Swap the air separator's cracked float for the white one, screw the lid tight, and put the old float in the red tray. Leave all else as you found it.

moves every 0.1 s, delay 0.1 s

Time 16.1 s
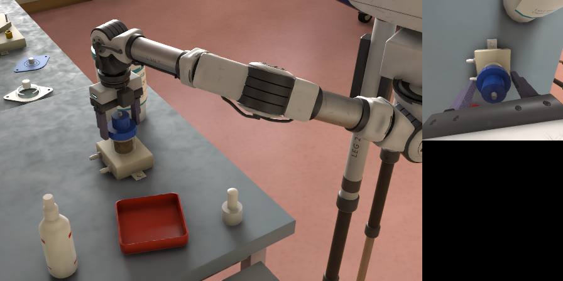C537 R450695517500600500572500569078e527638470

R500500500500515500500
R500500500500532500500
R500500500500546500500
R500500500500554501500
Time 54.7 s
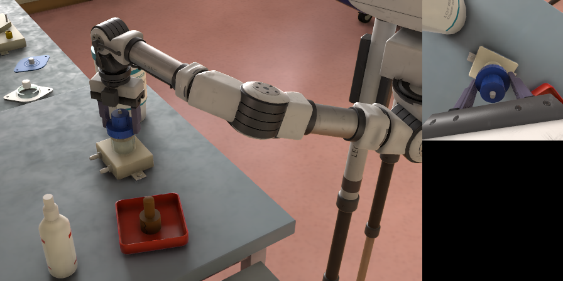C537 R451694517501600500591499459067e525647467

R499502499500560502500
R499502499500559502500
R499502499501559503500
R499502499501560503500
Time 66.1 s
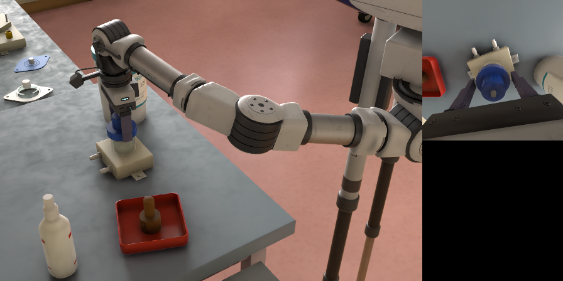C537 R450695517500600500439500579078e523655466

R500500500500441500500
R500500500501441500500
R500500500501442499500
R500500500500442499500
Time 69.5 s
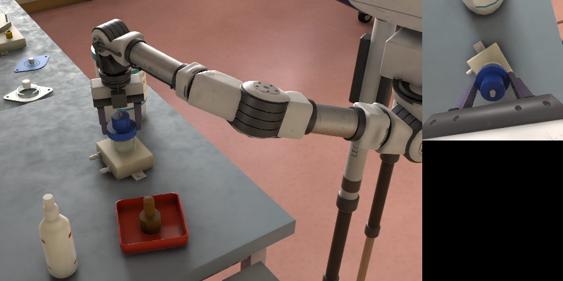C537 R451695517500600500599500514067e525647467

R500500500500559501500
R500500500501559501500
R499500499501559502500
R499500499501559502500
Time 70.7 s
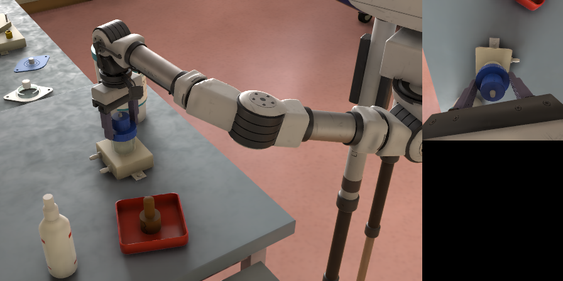C537 R451695517500600499422499438067e524652466

R500500500500558500500
R500500499500558500500
R500500499500559501500
R500500499500559501500
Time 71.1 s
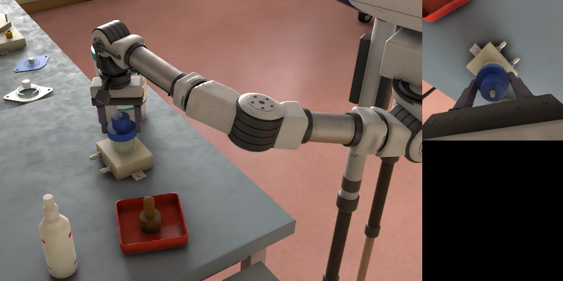C537 R451695517500600500401500516067e523654466

R500500499500559501500
R500500500500559501500
R500500500501559501500
R500500499501559501500
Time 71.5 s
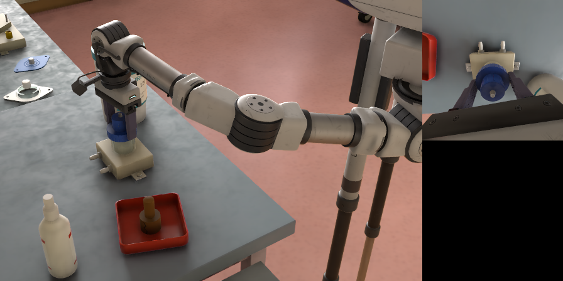C537 R451695517501600499446501584067e523655466

R500500499501559501500
R500500499501557501500
R500500499501552501500
R500500499501543501511
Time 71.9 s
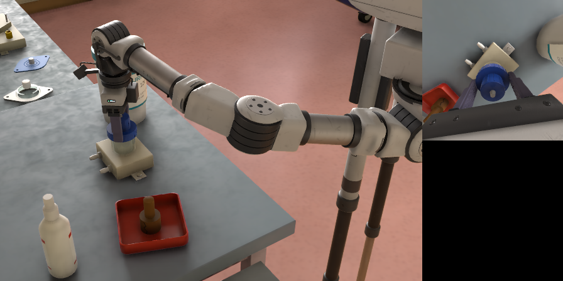C537 R451695517501600499516501599067e523655466

R500499499501526501500
hold
R500499499501502500500
hold
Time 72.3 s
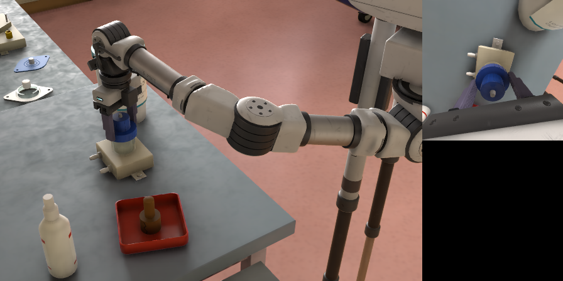C537 R451695517500600500554500584070e523656466

hold
hold
hold
hold
R500501500500484500500
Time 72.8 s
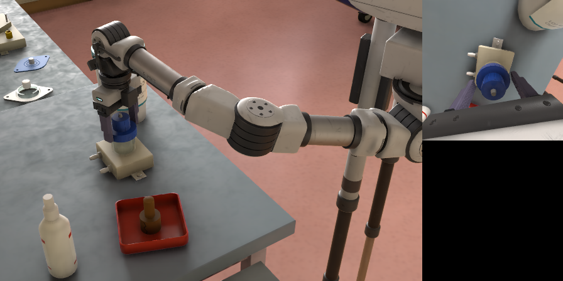C537 R451695517500600500554500584078e523656465

R500501500500466500500
R500500500500452499500
R500499501500446499500
R500500501500442499500
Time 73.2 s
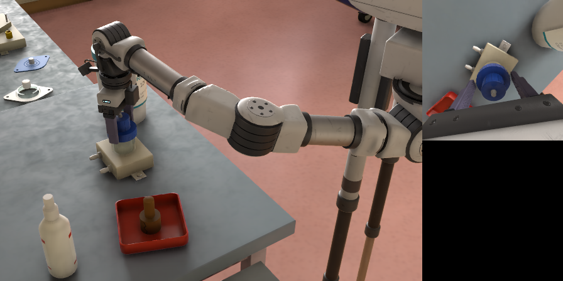C537 R451695517500600500507500600078e523655466

R500500500500441499500e500501500
R500500499500441499500
R500500500500441499500
R500500500500441500500
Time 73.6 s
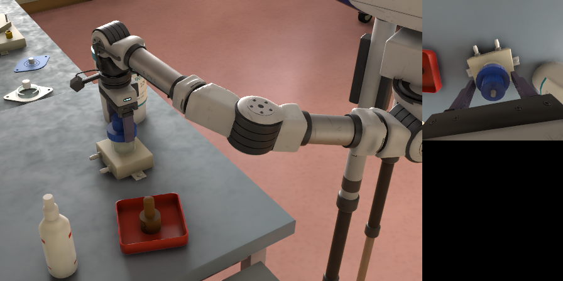C537 R451695517500600500439500579078e523655466

R500500500500441500500
R500500499500441499500
R500500500501442499500
R500500501500442499500
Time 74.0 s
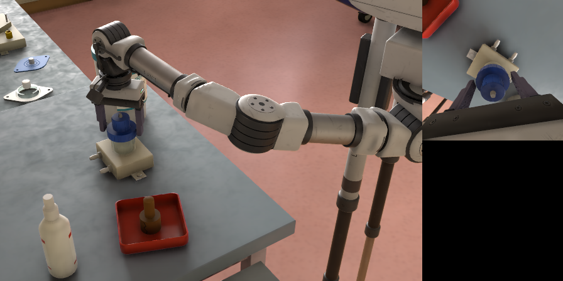C537 R451695517500600500400500497078e523653465

R500500500500441500500
R500500500500441500500
R500500500500441499500
R500500500500441499500
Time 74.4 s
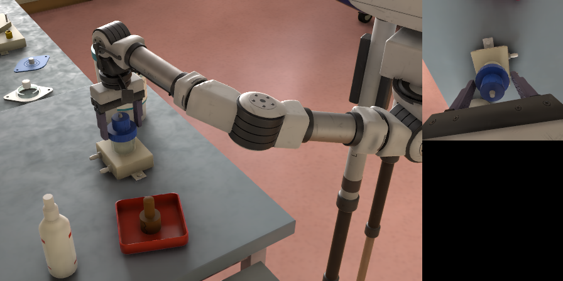C537 R451695517500600500427500431078e524652465

R500500500500442499500
R500500500500448500500
R500500500500457500483
R500501500500474500500
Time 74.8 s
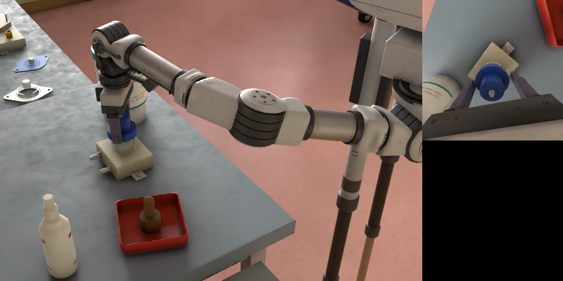C537 R451695517500600500507500400078e524650466

R500500500500489500500
R500500500
hold
hold
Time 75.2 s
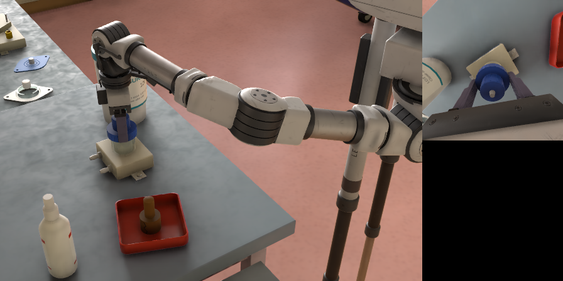C537 R450696517500600500523500403067e524650466

hold
R500500500500500500490
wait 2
R500500499500511500500
R500500499500523500500
R500500499500539500500
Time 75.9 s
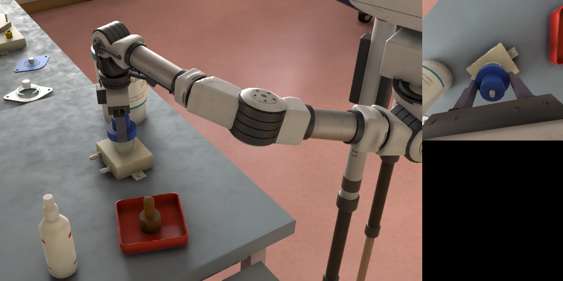C537 R450696517500600500508500400067e524650466

R500500500500551501500
R500500499500557501500
R500500499500558501500
R500500499500559501500
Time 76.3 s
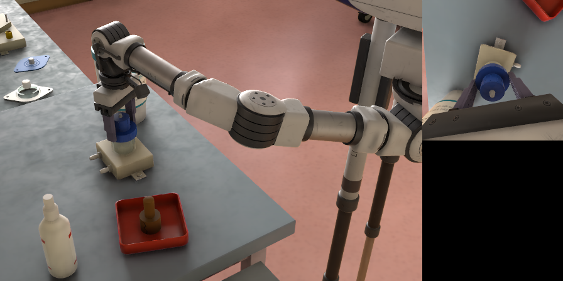C537 R451696517501600500437500423067e524652466

R500500499500557501500
R500500499500546501500
R500500499501534501500
R500500499501525501500
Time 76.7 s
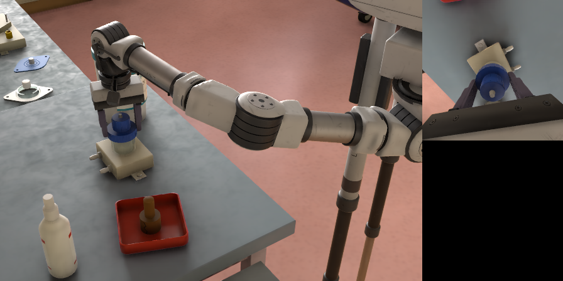C537 R451696517501600500402501478067e523653466

R500500499501520502500
R500500499500518502500
R500500499500518502500
R499500499500518502500
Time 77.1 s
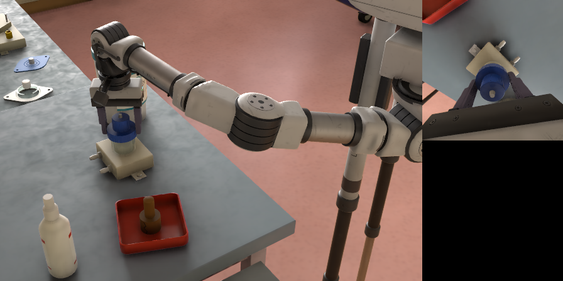C537 R451696517501600500400501506067e523653466

R499500499501517502500
R499500499501517502500
R499500499500517502500
R499500499500518502500
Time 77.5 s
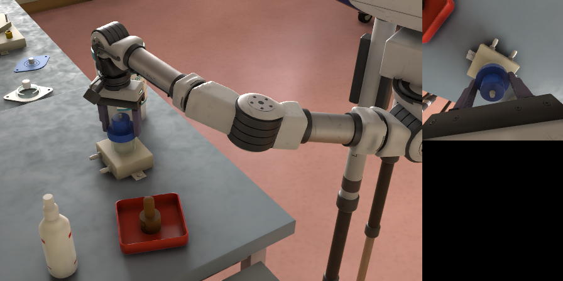C537 R451696517501600500405501531067e523654466

R499500499501518502500
R499500499501517502500
R499500499501517502500
R499500499501518502500
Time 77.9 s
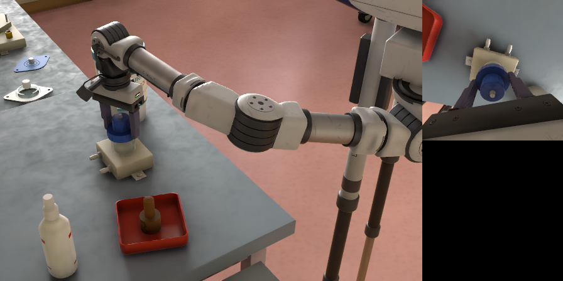C537 R451696517501600500414501551067e523654466

R499500499501518502500
R499500499501517501500
R499500499501517501500
R499500499501518502500
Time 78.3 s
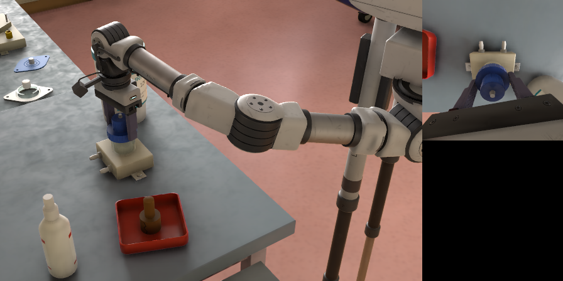C537 R451696517501600499430501571067e523654466

R499500499501518501500
R499500499501517501500
R499500499501517501500
R499500499501518501500
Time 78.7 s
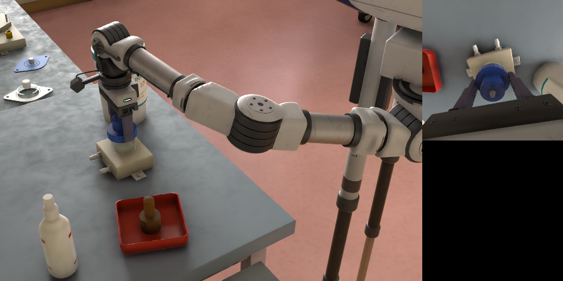C537 R451696517501600499453501588067e523655466

R499500499501518501500
R499500499501517501500
R499500499501517501500
R499500499501518501500
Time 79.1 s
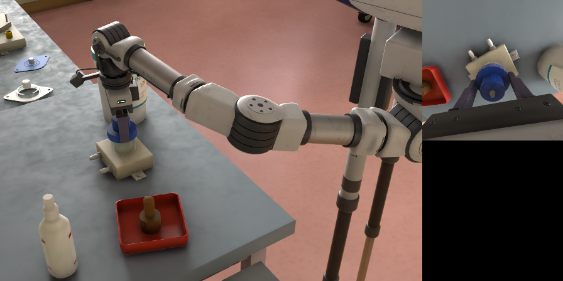C537 R451696517501600499474501596067e523655466

R499500499501518501500
R499500499501517501500
R499500499501517501500
R499500499501518501500
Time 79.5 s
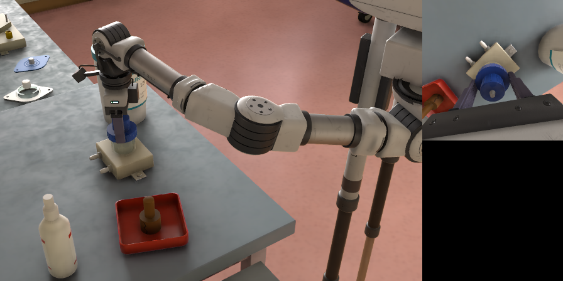C537 R451696517500600499502501600067e523655466

R499500499501518501500
R499500499501518500500
R499500499501518500500
R499500499501518500500
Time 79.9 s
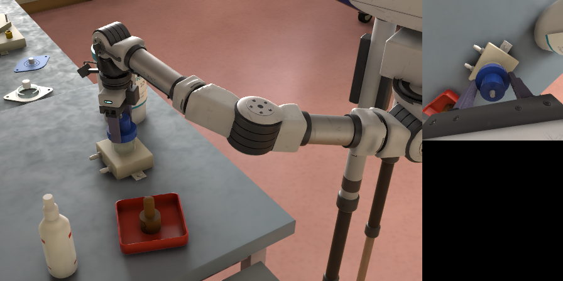C537 R451696517500600499527501596067e523655466

R499500499501517500500
R499500499501513500500
R500500500500500500500
hold
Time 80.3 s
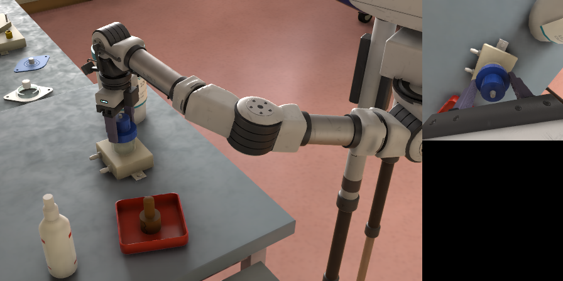C537 R450696517500600499537501593067e523655466

hold
hold
hold
R500500499500502500500
R500500499500504500500
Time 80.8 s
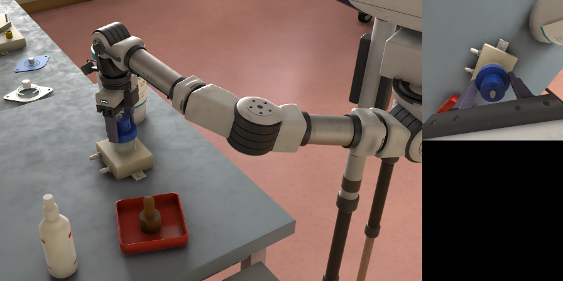C537 R450696517500600499535501594067e523655466

hold
hold
R501500499500502500515
hold
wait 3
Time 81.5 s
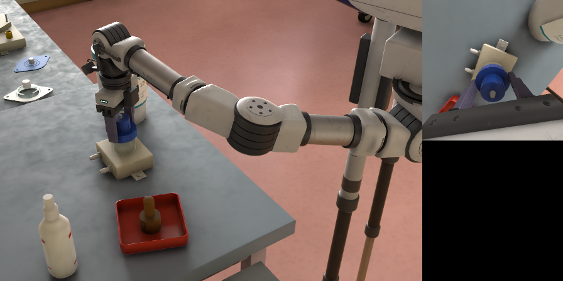C537 R451696517500600499537501593078e523655466

R500500500500502500500
R500499501500501500510
R500494501
R500486501
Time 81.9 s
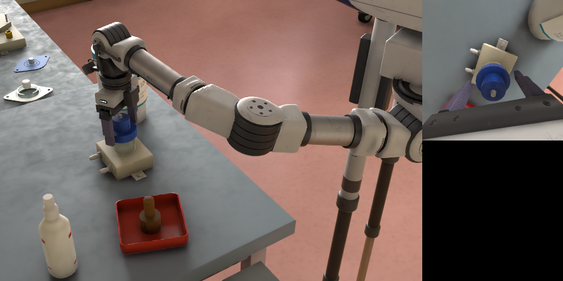C537 R451695517500600499538501592092e523655466

R500473501
R500463500
R500459500
R500462500
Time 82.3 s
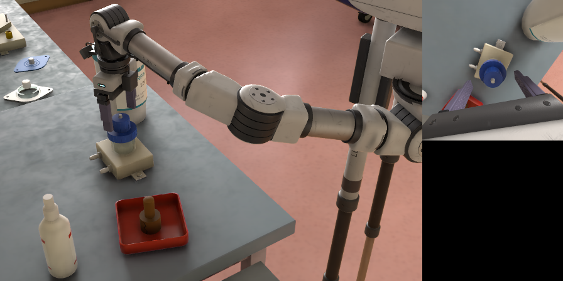C537 R451684517500600499538501592092e523650468

R500472500
R500482500
R500490500
R500495500
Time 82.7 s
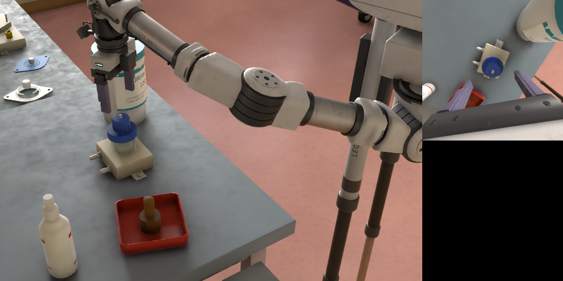C537 R451673517500600499538500592092e524644473

R500498500
hold
hold
hold
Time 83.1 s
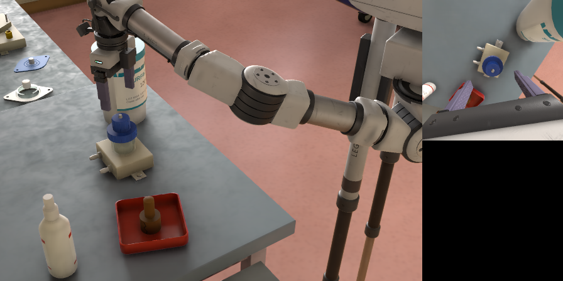C537 R451672517500600499538501592092e524643474

hold
hold
hold
hold
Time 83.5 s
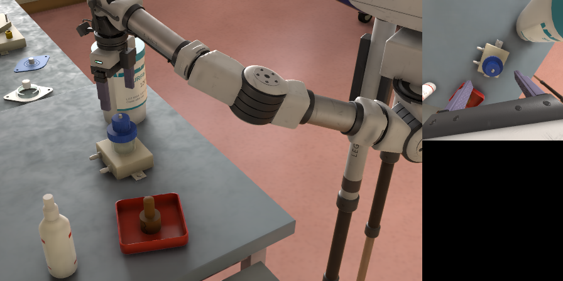C537 R451672517500600499538501592092e524643474

hold
hold
hold
hold
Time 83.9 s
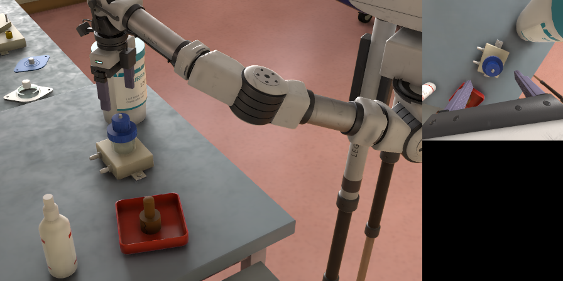C537 R451672517500600499538501592092e524643474

done
